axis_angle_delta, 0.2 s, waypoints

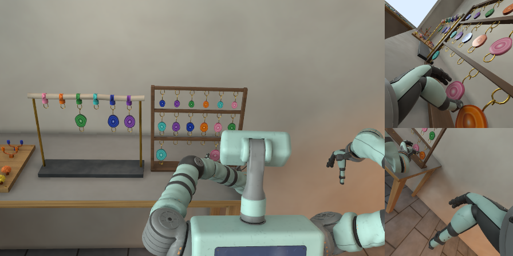R 386 -359 1024, 0 0 -100, 100 0 0, 81, tips 13 -10 103, 18 89 104, 3 90 105. L 706 3 885, 100 -1 0, -1 -100 0, 50, tips 13 -8 104, 18 -71 105, 3 -71 105. Base. Camera -585 250 1707, 88 -10 -47, -8 -100 6

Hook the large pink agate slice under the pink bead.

right position: 0.0 0.0 0.0
left position: 0.6 0.0 0.0; rotation: 0.06 0.10 -0.99 0.1; gripper: 5.1; thumb: 0.0 -0.1 0.0; index: 0.0 0.0 0.0; middle: 0.0 0.0 0.0
